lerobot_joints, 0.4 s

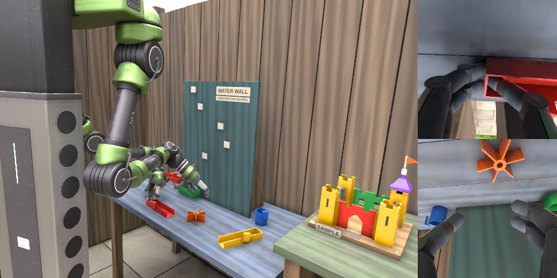R joints 0 -31 127 -50 -85 -55, 358 -336 149, 53 -22 -82, 39 92 0, 61, tips 0 -40 146, 12 38 147, -12 38 147. L joints -27 23 55 40 -95 93, 444 -38 23, -27 14 -95, -46 -89 0, 0, tips 0 6 144, 12 -8 146, -12 -8 146. Torso joints 530. Base. Camera -662 -720 588, 93 32 -18, 33 -94 4
{"right_j1.pos": 0.0, "right_j2.pos": -30.6, "right_j3.pos": 127.3, "right_j4.pos": -49.8, "right_j5.pos": -85.3, "right_j6.pos": -54.8, "right_grip.pos": 48, "right_thumb_x.pos": 0.0, "right_thumb_y.pos": -39.6, "right_thumb_z.pos": 145.6, "right_index_x.pos": 11.5, "right_index_y.pos": 38.5, "right_index_z.pos": 146.7, "right_middle_x.pos": -11.5, "right_middle_y.pos": 38.1, "right_middle_z.pos": 146.5, "left_j1.pos": -26.6, "left_j2.pos": 23.1, "left_j3.pos": 55.3, "left_j4.pos": 39.7, "left_j5.pos": -95.4, "left_j6.pos": 93.2, "left_grip.pos": 0, "left_thumb_x.pos": 0.0, "left_thumb_y.pos": 5.9, "left_thumb_z.pos": 144.4, "left_index_x.pos": 11.5, "left_index_y.pos": -8.3, "left_index_z.pos": 145.9, "left_middle_x.pos": -11.5, "left_middle_y.pos": -8.2, "left_middle_z.pos": 145.8, "t1.pos": 530.3, "forward.pos": 0.0, "left.pos": 0.0, "turn_left.pos": 0.0}

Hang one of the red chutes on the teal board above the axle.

{"right_j1.pos": 0.0, "right_j2.pos": -30.7, "right_j3.pos": 127.3, "right_j4.pos": -49.8, "right_j5.pos": -85.3, "right_j6.pos": -54.8, "right_grip.pos": 49, "right_thumb_x.pos": 0.0, "right_thumb_y.pos": -39.2, "right_thumb_z.pos": 145.5, "right_index_x.pos": 11.5, "right_index_y.pos": 38.8, "right_index_z.pos": 146.8, "right_middle_x.pos": -11.5, "right_middle_y.pos": 38.4, "right_middle_z.pos": 146.5, "left_j1.pos": -26.9, "left_j2.pos": 22.3, "left_j3.pos": 59.6, "left_j4.pos": 39.6, "left_j5.pos": -98.3, "left_j6.pos": 94.2, "left_grip.pos": 0, "left_thumb_x.pos": 0.0, "left_thumb_y.pos": -23.2, "left_thumb_z.pos": 124.4, "left_index_x.pos": 11.5, "left_index_y.pos": 14.8, "left_index_z.pos": 132.8, "left_middle_x.pos": -11.5, "left_middle_y.pos": 14.9, "left_middle_z.pos": 132.8, "t1.pos": 530.4, "forward.pos": 0.3, "left.pos": 0.0, "turn_left.pos": 0.0}
